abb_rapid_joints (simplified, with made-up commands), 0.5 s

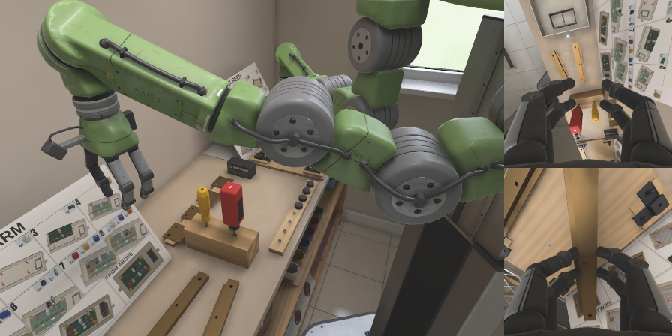R joints 81 0 76 26 46 -129 -44, 157 -672 114, 0 0 -100, 99 16 0, 22, tips 18 -19 146, 18 19 146, -18 19 146, -18 -19 145. L joints -21 58 44 13 115 154 -93, 634 -19 336, 0 0 -100, 66 -75 0, 39, tips 18 27 147, 18 -27 147, -18 -27 147, -18 27 147. Torso joints 782. Base. Camera 483 453 676, -13 -82 -56, -98 18 -3
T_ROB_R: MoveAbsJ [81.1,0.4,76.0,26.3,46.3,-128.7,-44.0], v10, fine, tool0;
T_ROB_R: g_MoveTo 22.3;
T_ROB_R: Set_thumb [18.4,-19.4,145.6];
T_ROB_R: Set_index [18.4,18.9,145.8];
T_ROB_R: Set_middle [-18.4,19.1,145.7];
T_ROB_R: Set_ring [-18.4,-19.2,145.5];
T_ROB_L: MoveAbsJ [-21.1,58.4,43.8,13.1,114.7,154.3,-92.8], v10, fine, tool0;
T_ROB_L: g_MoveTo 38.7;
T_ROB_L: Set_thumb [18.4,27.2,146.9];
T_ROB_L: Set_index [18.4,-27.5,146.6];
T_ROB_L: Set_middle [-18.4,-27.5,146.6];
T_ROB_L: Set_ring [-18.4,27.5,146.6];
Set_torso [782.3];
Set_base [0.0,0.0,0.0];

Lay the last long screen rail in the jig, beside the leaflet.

T_ROB_R: MoveAbsJ [80.0,4.8,72.2,22.0,42.5,-122.6,-28.5], v60, fine, tool0;
T_ROB_R: g_MoveTo 7.3;
T_ROB_R: Set_thumb [18.4,-4.5,139.7];
T_ROB_R: Set_index [18.4,-2.9,136.8];
T_ROB_R: Set_middle [-18.4,-2.3,136.7];
T_ROB_R: Set_ring [-18.4,2.6,136.5];
T_ROB_L: MoveAbsJ [-21.1,58.4,43.9,13.1,114.7,154.3,-92.8], v10, fine, tool0;
T_ROB_L: g_MoveTo 39.0;
T_ROB_L: Set_index [18.4,-27.9,147.0];
T_ROB_L: Set_middle [-18.4,-27.9,147.0];
T_ROB_L: Set_ring [-18.4,27.9,147.0];
Set_base [0.0,0.1,0.0];
